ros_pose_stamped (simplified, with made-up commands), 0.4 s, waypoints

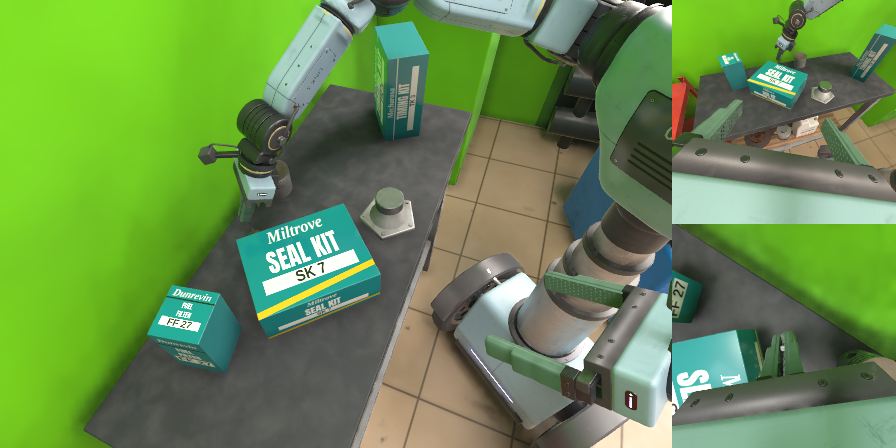R 613 -408 81, 39 -5 -92, -13 -99 0, 5. L 420 69 297, 28 -83 -48, -96 -23 -17, 110. Camera 658 139 700, -24 -55 -80, -87 48 -7
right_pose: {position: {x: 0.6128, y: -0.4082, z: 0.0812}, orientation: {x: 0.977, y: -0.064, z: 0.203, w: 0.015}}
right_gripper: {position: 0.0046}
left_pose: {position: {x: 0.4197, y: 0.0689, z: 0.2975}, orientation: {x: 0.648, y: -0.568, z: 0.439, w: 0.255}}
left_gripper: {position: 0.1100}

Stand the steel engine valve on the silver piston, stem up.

right_pose: {position: {x: 0.6032, y: -0.4054, z: 0.1150}, orientation: {x: 0.978, y: -0.046, z: 0.203, w: 0.011}}
right_gripper: {position: 0.0004}
left_pose: {position: {x: 0.4242, y: 0.0350, z: 0.2826}, orientation: {x: 0.640, y: -0.568, z: 0.440, w: 0.273}}
left_gripper: {position: 0.0700}
